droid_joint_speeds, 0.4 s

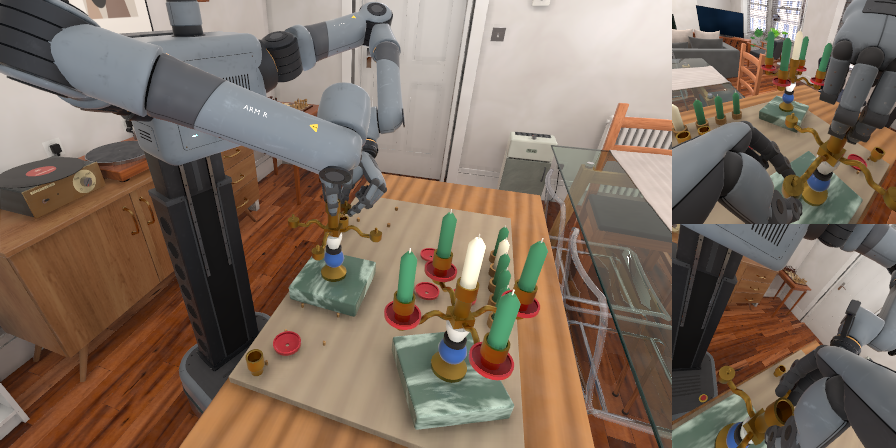R joints 102 49 -108 90 -28 65 81, 447 14 233, 0 0 -100, -69 72 0, 33, tips 16 22 123, 26 71 124, 6 71 124, -13 40 63. L joints 83 94 -108 129 -109 9 -104, 418 103 168, -11 -67 -73, -99 5 10, 10, tips 17 -26 123, 25 -59 125, 6 -45 64, -14 -43 56. Torso joints 742. Base. Camera 869 -441 567, -57 63 -53, 75 67 -1

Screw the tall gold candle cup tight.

[0.06, -0.67, 0.05, -0.69, -0.32, 1.16, -1.48, 0.66, 0.000, 0.000, 0.000, 0.000, 0.000, 0.000, 0.000, 0.000, 0.000, 0.001, 0.001, 0.005, 0.00, 0.00, 0.00, 0.00, 0.00, 0.00, 0.00, 1.00, 0.000, -0.007, -0.003, 0.000, 0.007, -0.005, 0.000, 0.000, 0.000, 0.000, 0.000, 0.000, 0.000, 0.000, 0.000, 0.000]
